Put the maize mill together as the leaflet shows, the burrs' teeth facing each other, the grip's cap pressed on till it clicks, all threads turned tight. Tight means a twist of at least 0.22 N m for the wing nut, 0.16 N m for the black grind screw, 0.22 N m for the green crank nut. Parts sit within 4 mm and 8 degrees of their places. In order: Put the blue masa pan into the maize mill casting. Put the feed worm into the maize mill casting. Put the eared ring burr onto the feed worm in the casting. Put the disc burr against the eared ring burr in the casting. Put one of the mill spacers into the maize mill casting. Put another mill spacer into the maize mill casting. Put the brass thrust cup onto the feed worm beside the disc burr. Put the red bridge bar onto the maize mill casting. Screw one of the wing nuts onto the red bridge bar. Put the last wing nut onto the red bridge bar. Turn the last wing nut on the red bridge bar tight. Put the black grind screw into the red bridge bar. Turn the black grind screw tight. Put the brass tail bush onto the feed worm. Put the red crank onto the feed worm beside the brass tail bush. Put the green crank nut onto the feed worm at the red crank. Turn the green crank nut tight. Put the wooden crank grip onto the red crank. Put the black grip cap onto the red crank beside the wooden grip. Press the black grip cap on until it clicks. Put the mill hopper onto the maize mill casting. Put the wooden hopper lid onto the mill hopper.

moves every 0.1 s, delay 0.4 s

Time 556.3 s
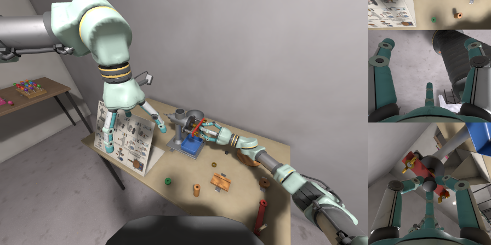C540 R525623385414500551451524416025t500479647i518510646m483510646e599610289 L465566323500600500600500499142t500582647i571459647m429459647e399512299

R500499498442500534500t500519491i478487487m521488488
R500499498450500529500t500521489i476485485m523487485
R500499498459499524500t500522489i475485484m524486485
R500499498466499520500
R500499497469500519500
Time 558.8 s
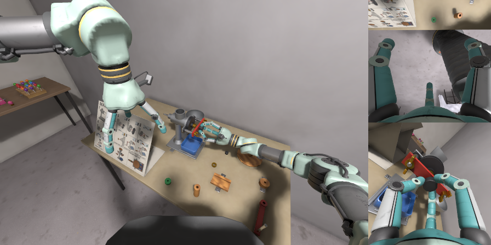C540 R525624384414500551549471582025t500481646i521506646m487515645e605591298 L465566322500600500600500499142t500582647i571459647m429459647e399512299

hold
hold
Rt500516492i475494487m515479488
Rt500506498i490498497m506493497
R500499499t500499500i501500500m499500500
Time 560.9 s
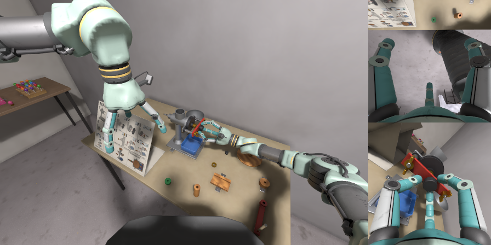C540 R525624385414501551549472582038t500474646i524513647m477514646e605591298 L465566323500600500600500499142t500582647i571459647m429459647e399512299

R520478476507498480500
R516476479507497478500
R513477480507496477500
R511476481506496477500
R511476481506495477500
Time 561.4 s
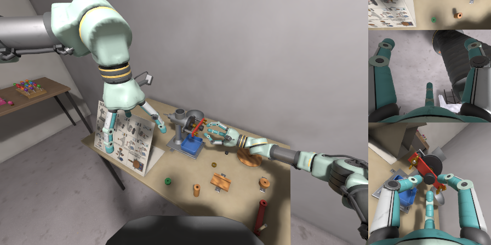C540 R533621378415509551545463581038t500473646i524513647m477514646e614586293 L465566323500600500600500499142t500582647i571459647m429459647e398512299

R511476480506494478500
R512477480506493478500
R511477480506493478500
R511477481506492478500
R511477481505491479500
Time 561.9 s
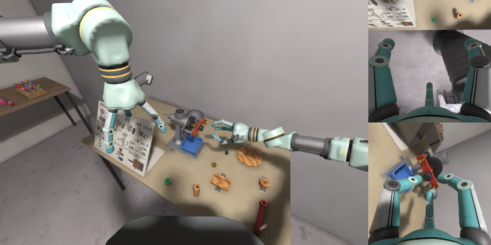C540 R539612370419532549525443579038t500473646i524513647m476514646e624565290 L465566323500600500600500499142t500582647i571459647m429459647e398512300

R511478483504491480500
R509480485503492483500
R508482486503492484500e491463495
R508483486503492485500e496474492
R508482485502491484500e499480490
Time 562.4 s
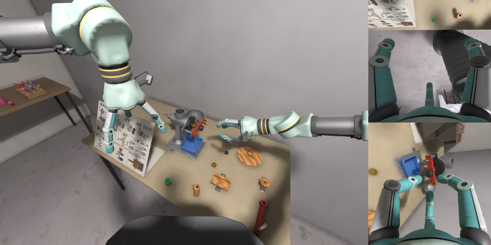C540 R544604362427552544497433574038t500473646i524513647m476514646e625539288 L465566323500600500600500499142t500582647i571459647m429459647e398512300

R510481484502491483500e499481490
R510479483502489481500e498479489
R511478482503488480500e497478489
R511478482502487480500e494476490
R511478481501486481500e495480491
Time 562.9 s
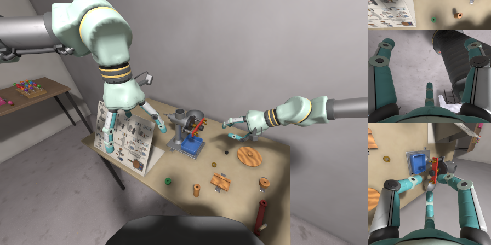C540 R548597356435567538472434570038t500473646i524513647m476514646e623523284 L465566323500600500600500499142t500582647i571459647m429459647e398512300

R511478481501485481500e496485493
R511477481500485481500e498491494
R511478481500484481500e499494496
R511478481499484482500e498496498
R511478481498484483500e498496500
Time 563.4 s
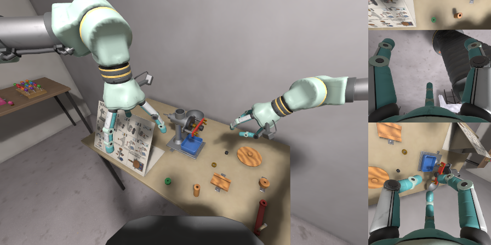C540 R554589348450582529443444560038t500473646i524513647m476514646e622513279 L465566323500600500600500499142t500582647i571459647m429459647e399512300

R511477481497484483500e496496502
R511477481496484483500e495496503
R510478481496483484500e494496505
R510479481495483484500e493496506
R510478481495482485500e492494506
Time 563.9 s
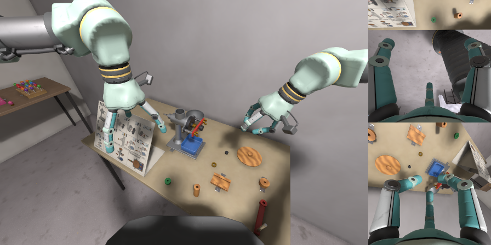C540 R559580341468593519418463544038t500473646i524513647m476514646e622510276 L465566323500600500600500499142t500582647i571459647m429459647e398512300

R511479480494483485500e489490505
R510480482494484487500e488487504
R508483485494487489500e488488504
R504488489496491492500e491492504
hold
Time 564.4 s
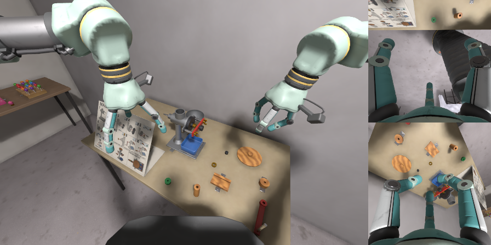C540 R565571333487599507404486523038t500473646i524513647m476514646e620508276 L465566323500600500600500499142t500582647i571459647m429459647e398512300

hold
hold
R500499499
hold
hold
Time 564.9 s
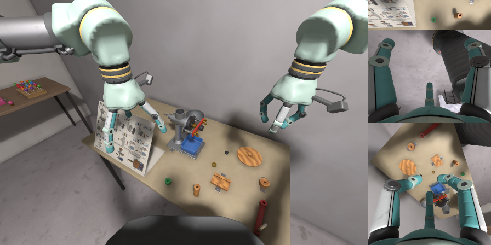C540 R568566328499600500400499508038t500473646i524513647m476514646e617504276 L465566323500600500600500499142t500582647i571459647m429459647e399512300

hold
hold
R500500499
hold
hold
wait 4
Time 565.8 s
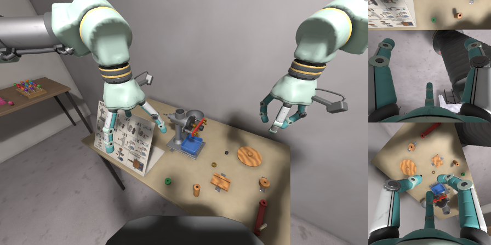C540 R568566328499600500400499508038t500473646i524513647m476514646e617504277 L465566323500600500600500499142t500582647i571459647m429459647e398512300

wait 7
L496507503500504500500t500492500i493504500m507504500
L492516509500508500500t500488500i489506500m511506500
L486528516500513500500t500489500i490506500m510506500
L483536521500517500500t500491500i491505500m509505500
L480541524500519500500t500494500i490506500m510506500
L480543525501520500500t500495500i490506500m510506500
L480543525501520500500t500495500i491505500m509505500
L481541524501520500500t500493500i490506500m510506500
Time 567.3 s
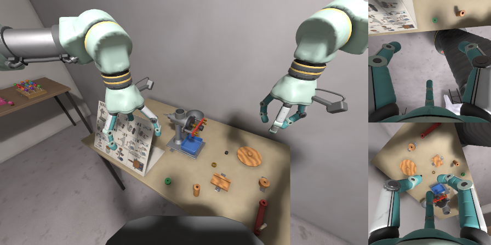C540 R568567328499600500400499508038t500473646i524513647m476514646e617504277 L462572327500600500599500489124t500570647i560465647m440465647e397515301

L484535520500517500500t500492500i490506500m510506500
L488526514500512500500t500492500i490506500m510506500
L493514508501507500500t500492500i490506495m510506495
Lt500492500i490506491m510506491
L499500500t500491500i489506487m511506487
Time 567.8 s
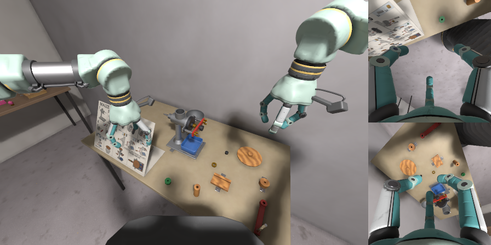C540 R568566328499600500400499508038t500473646i524513647m476514646e617504276 L454590337500600500592500460096t500560647i546473647m454473647e393525303

L500499498500500500500t500490497i490505490m510505490
Lt500488492i497502494m503502494
Lt500488489i497502498m503502498
Lt500488488
Lt500491495i497502498m503502498
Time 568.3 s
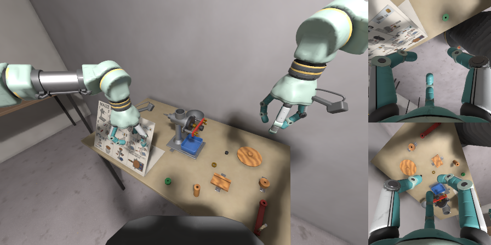C540 R568566328499600500400499508038t500473646i524513647m476514646e617504276 L452596341500600500588500453061t500548647i530483636m470483636e392529303

Lt500502502i499500500m501500500 B500501498
Lt500501499 B499503493
Lt500500498 B499507485
Lt500496497i499501500m501501500 B499511476
Lt500495498i492505496m508505496 B498515468
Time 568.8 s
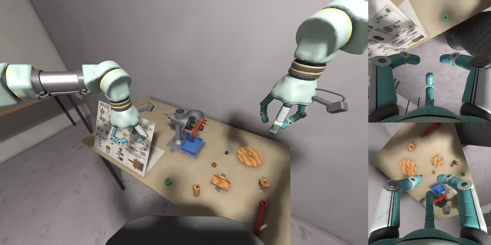C540 R568566328499600500400499508038t500473646i524513647m476514646e617504276 L452596341500600500588500453042t500530634i525486632m475486632e392529303

Lt500499499i500501500m500501500 B497519460
R498498498 Lt500500499i502499501m498499501 B497522453
B497525446
B497528440
B497531434
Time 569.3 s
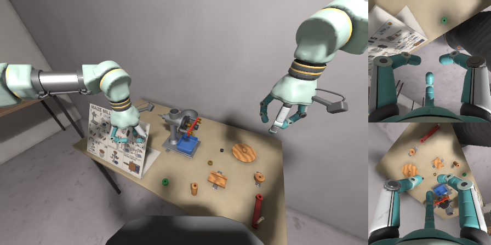C540 R568567328499600500400499508038t500473646i524513647m476514646e617504278 L452596340500600500588500453036t500529633i522487631m478487631e391529302

B497533429
B497535424
B497537420
B496539417
B496540415
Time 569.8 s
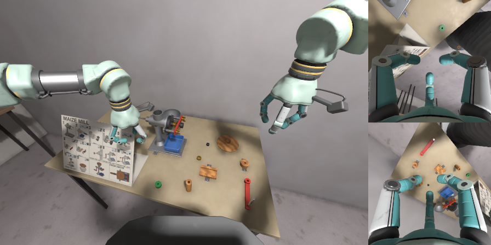C540 R568566328499600500400499508038t500473646i524513647m476514646e617504280 L452596341500600500588500453042t500529632i525486633m475486633e391529301

B496541413
B497541413
B497540413
B497540414
B496539415
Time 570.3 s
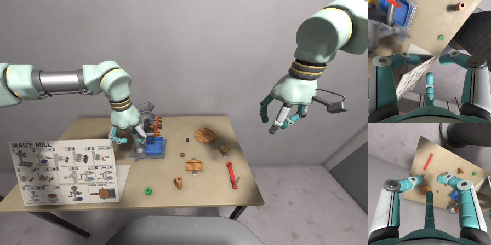C540 R568566328499600500400499508038t500473646i524513647m476514646e617504281 L452596341500600500588500453042t500529632i525486633m475486633e392529301

B496538418
B497536422
B497535426
B497533430
B497530436
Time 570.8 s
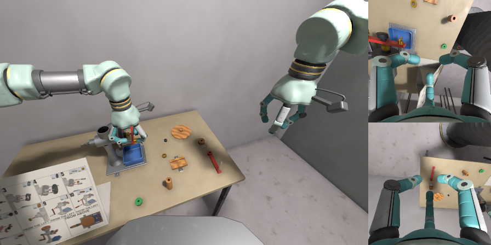C540 R568567328499600500400499508038t500473646i524513647m476514646e617504280 L452596341500600500588500453042t500529632i525486633m475486633e392529301

B497527442
B497524449
B497520455
B498517463
B498513471
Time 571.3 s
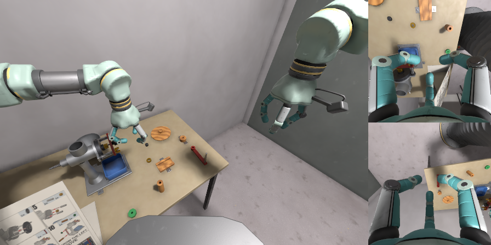C540 R568566328499600500400499508038t500473646i524513647m476514646e618504279 L452596341500600500588500453042t500529632i525486633m475486633e392529302

B499510480
B499505488
hold
hold
hold
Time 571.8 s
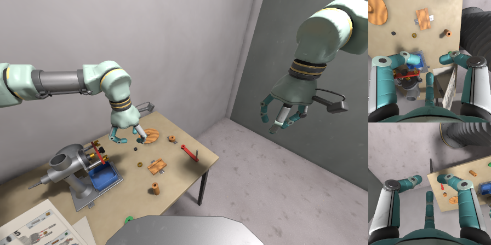C540 R568566328499600500400499508038t500473646i524513647m476514646e617504278 L452596341500600500588500453042t500529632i525486633m475486633e392529303

hold
hold
hold
L496510502500503500500
L494523506500505500500
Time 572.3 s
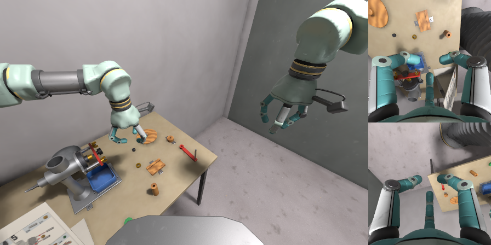C540 R568566328499600500400499508038t500473646i524513647m476514646e617504276 L452596341500600500588500453042t500529632i525486633m475486633e392529303

L490540510500509500500
L487550514500511500500
L484556515500513500500
L484558516501513500500
L484559516501513500500
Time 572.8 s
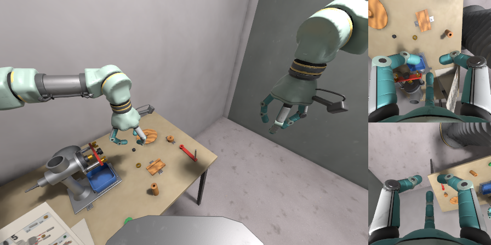C540 R568566328499600500400499508038t500473646i524513647m476514646e617504276 L451600342500600500586500450042t500529632i525486633m475486633e392531304

L484559516501513500500
L484558515500514500500
L485558516500514500500
L485558516501514500500
L485557515501513500500
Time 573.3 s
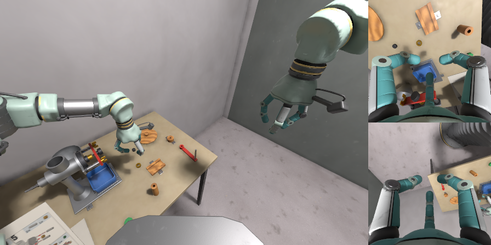C540 R568566328499600500400499508038t500473646i524513647m476514646e617504276 L444625349500600500576500435042t500529632i525486633m475486633e392544306

L487548512501511500500
L490535509501508500500
L494520505
hold
L500501500500501500500
